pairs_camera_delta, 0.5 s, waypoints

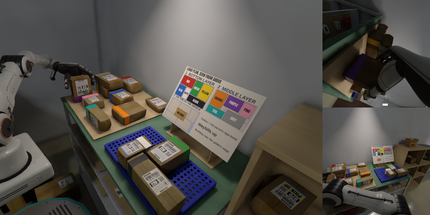R -542 -153 1176, 56 70 -44, 77 -26 58, 136, tips 22 -15 175, 30 147 177, 5 148 178, -18 148 173, -39 147 146. Base. Camera 625, 8 -86 -51

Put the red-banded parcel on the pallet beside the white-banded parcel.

position x=+2 y=-27 z=-15 thumb thumb_x=+0 thumb_y=+0 thumb_z=+0 index index_x=+0 index_y=+0 index_z=+0 middle middle_x=+0 middle_y=+0 middle_z=+0 ring ring_x=+0 ring_y=-1 ring_z=+0 little little_x=-1 little_y=+0 little_z=+0 | base forward=+0 left=+0 turn_left=+0.0
